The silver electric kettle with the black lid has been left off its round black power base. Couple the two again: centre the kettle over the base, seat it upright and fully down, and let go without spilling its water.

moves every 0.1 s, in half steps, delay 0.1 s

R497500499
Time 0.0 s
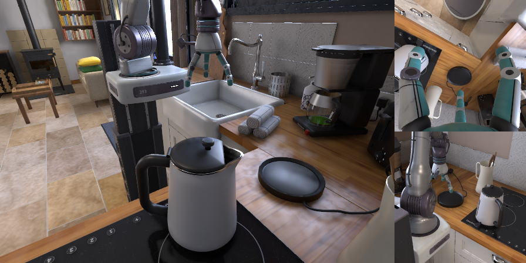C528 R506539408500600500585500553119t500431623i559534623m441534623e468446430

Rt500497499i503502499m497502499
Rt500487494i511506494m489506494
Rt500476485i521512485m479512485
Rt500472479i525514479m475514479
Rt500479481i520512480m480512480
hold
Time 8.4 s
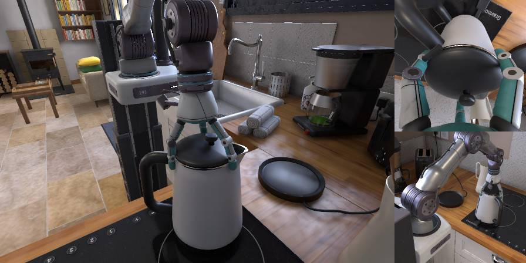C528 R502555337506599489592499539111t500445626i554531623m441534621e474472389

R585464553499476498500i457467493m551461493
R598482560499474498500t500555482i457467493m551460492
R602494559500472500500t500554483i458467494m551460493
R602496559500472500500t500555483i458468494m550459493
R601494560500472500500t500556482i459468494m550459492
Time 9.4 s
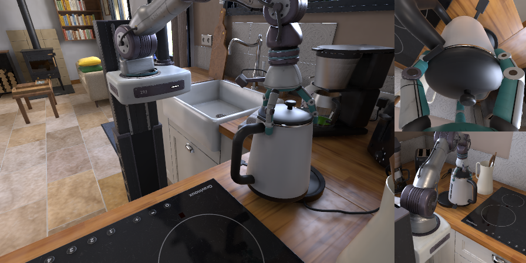C528 R551552366510599493566499575111t500445626i555532623m441534621e500482403

R570490541499484498500i463468496m548457493
R548490529499488498500i464468496m548457492
R529490520499492498500i464468496m548456492
R510492513t500555482i465468496m548456492
Ri466468497m547456493
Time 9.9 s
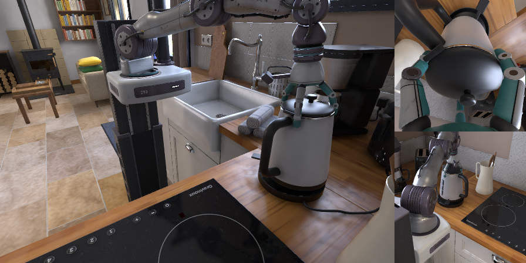C528 R564552372510599493559499581111t500445626i555532623m441534621e507493405

Ri466468497m547456492
Ri467468497m547455492
Ri467468497m547456492
R492492502500500500500i468468497m547456492
R490498504502500503500i468468498m547456493
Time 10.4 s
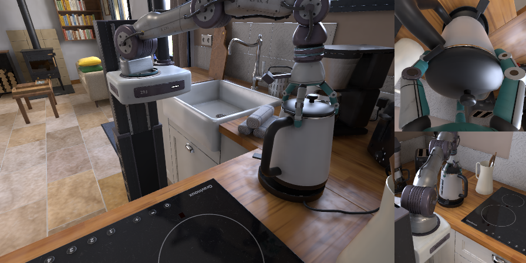C528 R564552373511599493559499581111t500445626i555532622m441534621e507495405

R489504505503500505500i469468498m547456493
R487508506503500505500i469467498m547456493
R490506506i470467498m547456493
R491504505t500556482i470467498m547456493
R492504502i470467498m547456493
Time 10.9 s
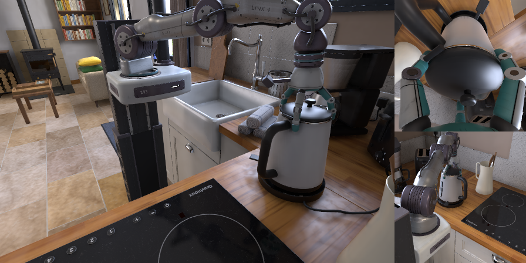C528 R563556373507600495559499581111t500446626i555532622m441534621e509500405

R492504502i470467498m548456493
R492502502i470467498m548456493
Ri470467498m548456493
Ri470468498m548456493
Ri470468498m548456493
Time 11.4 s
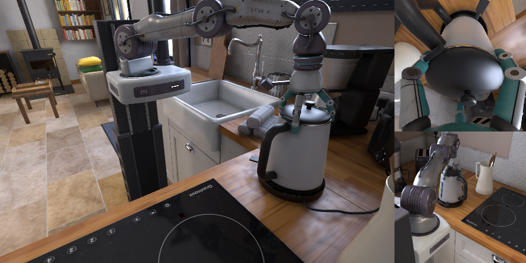C528 R563557373508600495559499581111t500446626i555532622m440534620e509500405

Ri470468498m548456493
R494488501i471468498m548456493
Rt500555482i471468498m548456493
Rt500555483i471468498m548456493
R493490504t500555482i471468498m548456493
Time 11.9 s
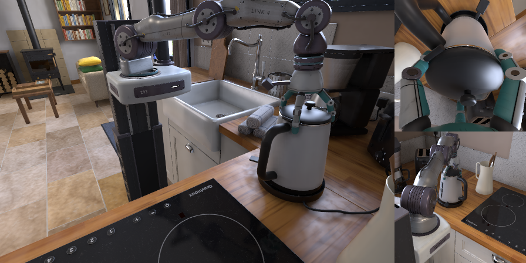C528 R563557373507600496559499581111t500446626i555532622m441534621e509501405

Ri471468498m548456492
R492488502i471468498m548456492
R492488502i471468498m548456492
Ri471468499m548456493
Rt500556482i471468499m549456493
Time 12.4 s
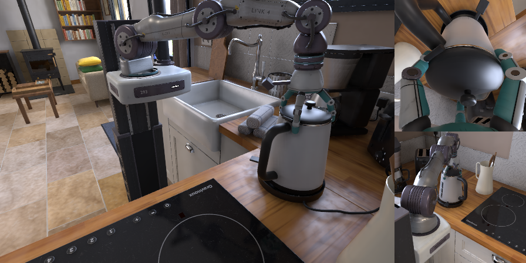C528 R563556373507600495559499581111t500446626i555532622m440534620e509501405

R493500504t500544491i474477501m543466498
Rt499516500i492492502m513489504
R490498504t500499500i501501500m499500500
Rt500497500i503502500m498501500
Rt500495501i505503500m497502501
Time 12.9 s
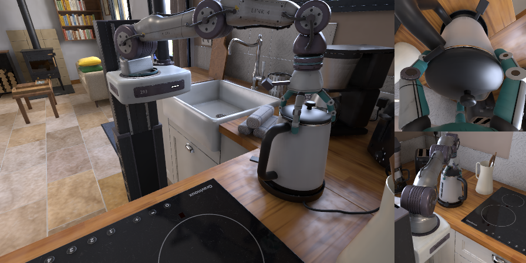C528 R563556373508600495559499581116t500444625i556532622m437536619e509500405

R494498501t500480494i512507496m490506495
Rt500475490i515508492m486508490
Rt500480490m487508489
Rt500490493i506504495m497502496
Rm504498502
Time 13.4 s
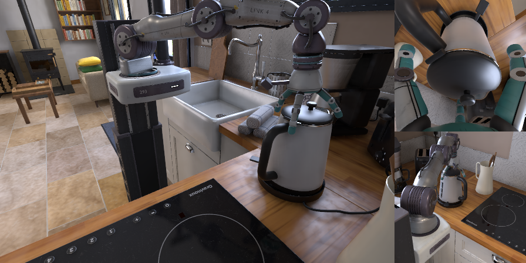C528 R563556373508600495559499581119t500419616i571541615m423545610e509501405

hold
hold
Rt500495496i505503497m497502498
R494492501499500498500t500490492i509505493m492505494
R497480502498500497500i508505494
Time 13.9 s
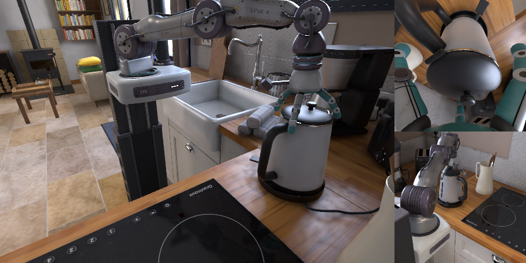C528 R563556373508600495559499581119t500413611i576544612m424544612e508500405

R497454502495500491500
R495430503493500488500
R487412506493500488500
R480408510495500491500
R463416520
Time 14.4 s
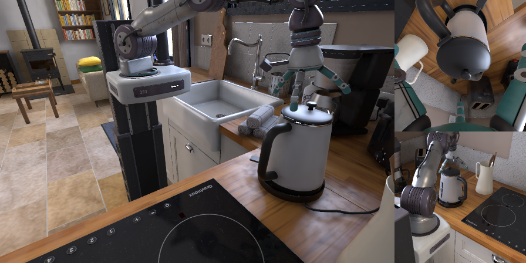C528 R562539374516598490559498581119t500408607i581547608m420546608e503481408

R446432531502500503500
R433448536506500510500
R433462536508500514500
R448476530507500512500
R463486520506500510500
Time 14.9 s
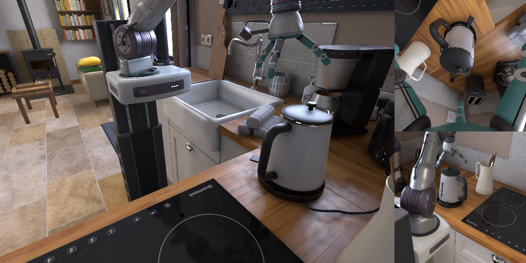C528 R548527382510599494559499581119t500408607i581547608m420546608e493465414

R480492510
R490496504
hold
hold
hold
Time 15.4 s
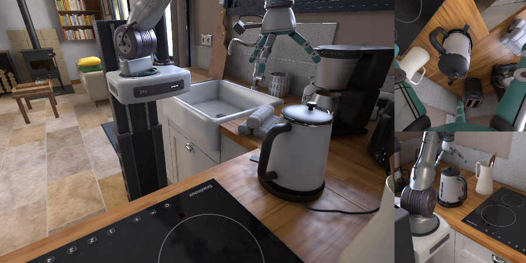C528 R546527384507600495559499581119t500408607i581547608m420546608e492464415

hold
hold
hold
hold
hold
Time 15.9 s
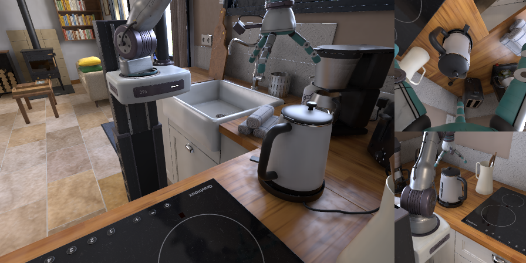C528 R546527384507600496559499581119t500408607i581547608m420546608e492464415

done
